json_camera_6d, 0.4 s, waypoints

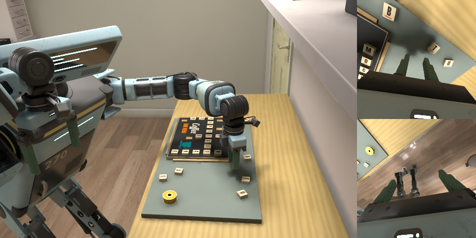R -278 81 727, 7 90 44, -47 42 -78, 110. L 190 150 1104, 6 90 44, 18 42 -89, 36. Base. Camera 1505, -7 -90 -44
{"right": {"position": [-0.278, 0.081, 0.727], "rotation": [0.879, 0.150, -0.452, -0.471, 0.416, -0.778], "gripper": 0.110}, "left": {"position": [0.190, 0.150, 1.104], "rotation": [0.981, -0.138, 0.137, 0.184, 0.421, -0.888], "gripper": 0.036}, "base": [0.000, 0.000, 0.000]}

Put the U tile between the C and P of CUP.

{"right": {"position": [-0.279, 0.081, 0.727], "rotation": [0.879, 0.149, -0.452, -0.471, 0.417, -0.778], "gripper": 0.110}, "left": {"position": [0.200, 0.195, 1.024], "rotation": [0.951, -0.191, 0.242, 0.299, 0.384, -0.874], "gripper": 0.036}, "base": [0.000, 0.000, 0.000]}
